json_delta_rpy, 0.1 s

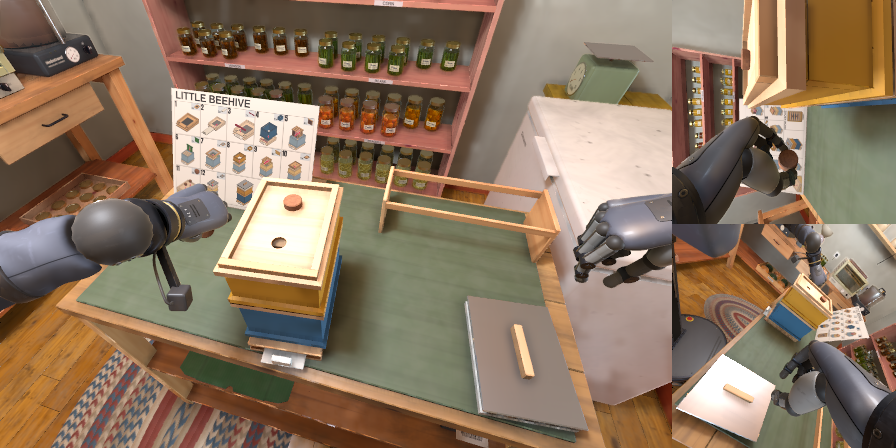R 323 -387 1071, 0 0 -100, 31 95 0, 9, tips 15 30 125, 15 65 125, 6 43 74, -10 40 66, -21 39 60. L 540 185 1009, 54 36 -76, -56 83 0, 15, tips 15 -26 124, 16 -67 126, 7 -45 63, -10 -41 56, -22 -42 51. Base. Camera 130 -9 1419, 69 -8 -72, -12 -99 0

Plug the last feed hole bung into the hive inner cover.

{"right": {"grip": 0.09}, "left": {"position": {"x": -4.3, "y": -6.2, "z": 20.9}, "rotation": {"roll": -1.8, "pitch": 2.9, "yaw": 0.1}, "grip": 0.00, "ring": {"ring_x": 0.1, "ring_y": -1.7, "ring_z": -0.7}}}
